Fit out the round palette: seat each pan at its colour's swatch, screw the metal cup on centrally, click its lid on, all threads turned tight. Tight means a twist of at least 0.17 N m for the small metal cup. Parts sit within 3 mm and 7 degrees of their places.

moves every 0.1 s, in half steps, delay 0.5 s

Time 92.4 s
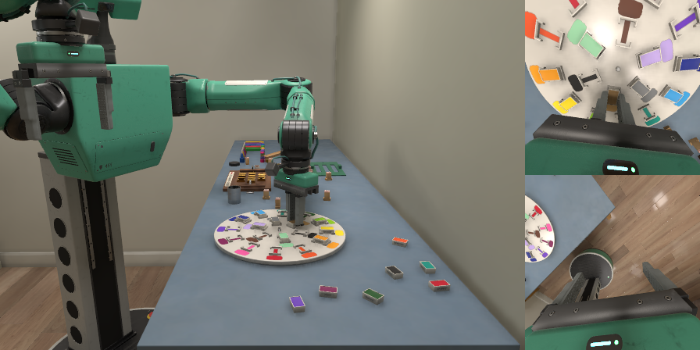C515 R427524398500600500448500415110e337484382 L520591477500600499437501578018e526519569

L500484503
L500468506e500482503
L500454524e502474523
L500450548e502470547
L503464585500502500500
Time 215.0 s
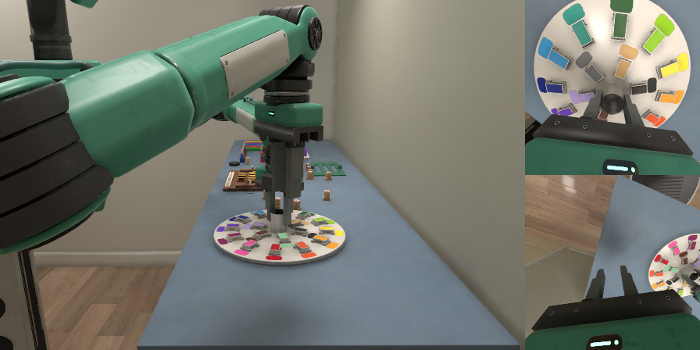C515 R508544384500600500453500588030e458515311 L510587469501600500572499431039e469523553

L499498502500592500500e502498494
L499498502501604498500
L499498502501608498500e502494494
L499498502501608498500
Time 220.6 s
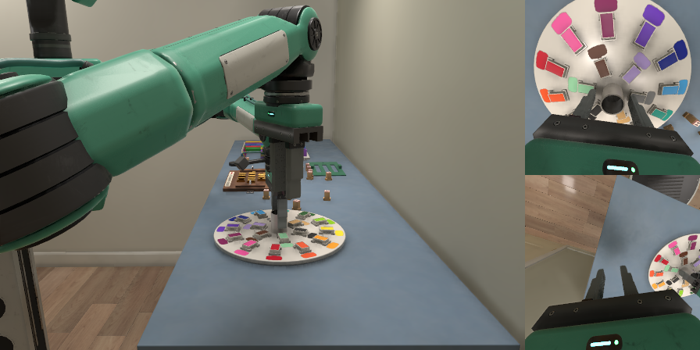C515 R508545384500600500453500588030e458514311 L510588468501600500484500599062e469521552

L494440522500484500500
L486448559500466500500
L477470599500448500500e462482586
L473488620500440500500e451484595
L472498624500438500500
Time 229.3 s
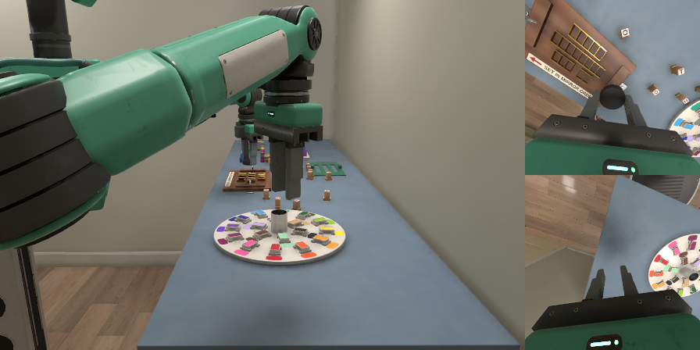C515 R508545384500600500453500588030e458514311 L490573564500600500547500412045e408513614

L522498384
L522498384e580500426
L522500384498502499500e578494417
L523500385
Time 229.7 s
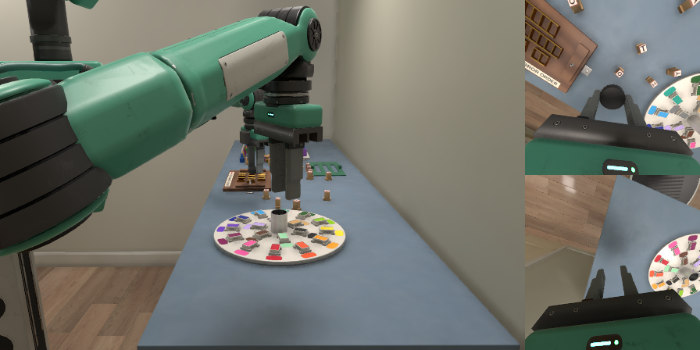C515 R508545384500600500453500588030e458515311 L495573537500600500546500411045e427511604

L522498384498502499500
L523498385
L521498391
L516500408500502500500e541502416
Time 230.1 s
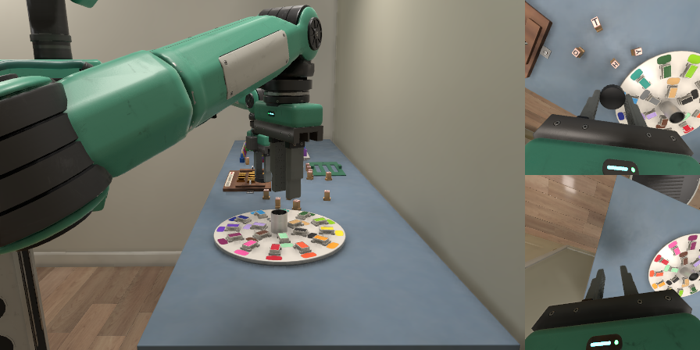C515 R508545384500600500453500588030e458515311 L501573510500600500546500411045e446511589

L512502428e531496428
L509506450e519504450
L505512470
L501514487
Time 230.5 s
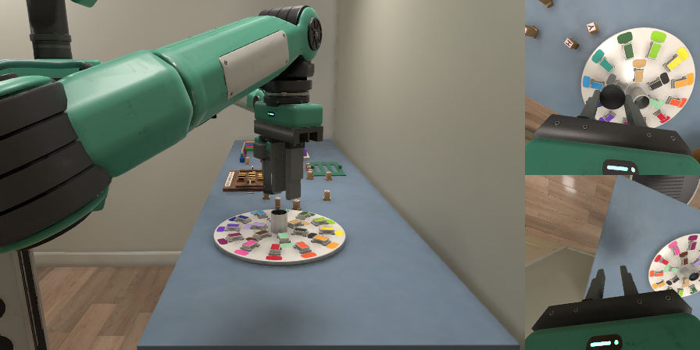C515 R508545384500600500453500588030e458515311 L507573481500600500545500411045e464512564

L498516499
L499512502
L499506502
hold
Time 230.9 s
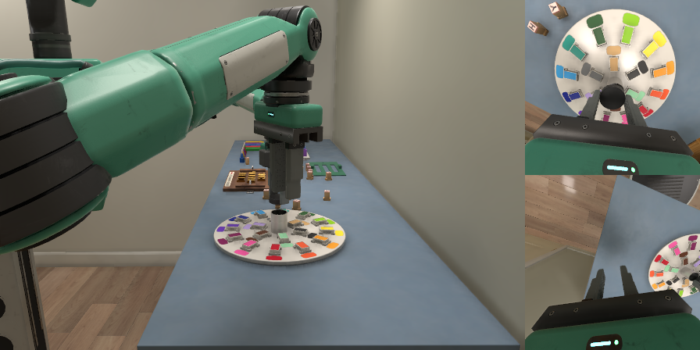C515 R508545384500600500453500588030e458514311 L510575469500600500544500410045e468512554

hold
hold
hold
hold
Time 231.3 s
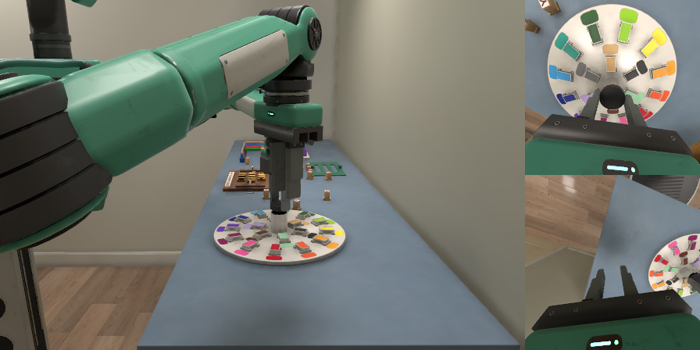C515 R508545384500600500453500588030e458514311 L510578468500600500544500410045e469514552

L496498505
hold
hold
hold
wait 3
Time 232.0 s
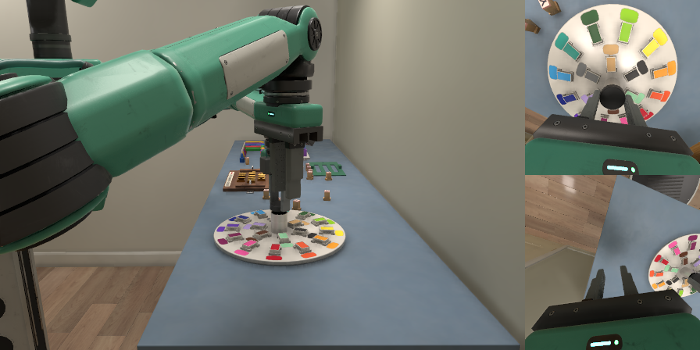C515 R508545384500600500453500588030e458514311 L510578469500600500544500410045e469514552

L494502500500500497500
L493508499
L496510499
L497510500
L499510502
L497510500
L497516500
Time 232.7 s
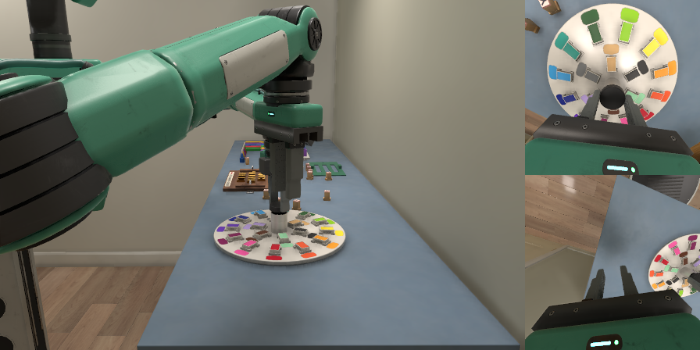C515 R508545384500600500453500588030e458514311 L509579469501600500544499410045e469515553

L499520502
L499526502
L499530502
L496526502
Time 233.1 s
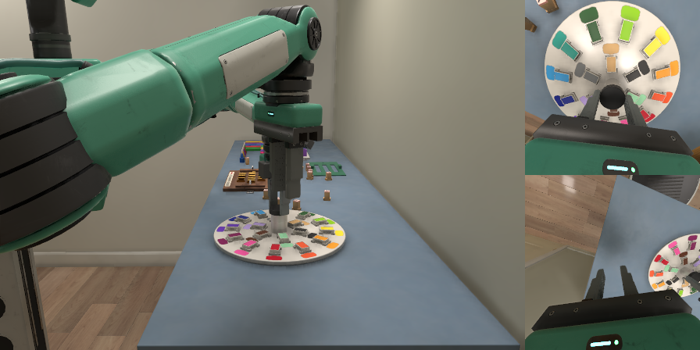C515 R508545384500600500453500588030e458514311 L509580468501600500544499410045e469515552

L496528502
hold
L497528500
hold
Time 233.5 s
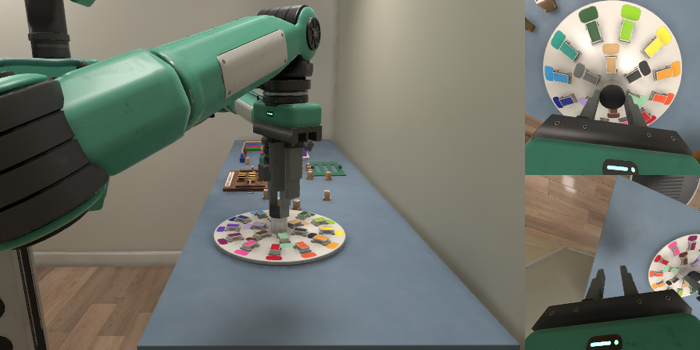C515 R508545384500600500453500588030e458514311 L509582468501600500544499410045e469516552

hold
L496516502
L496506502
L497500500
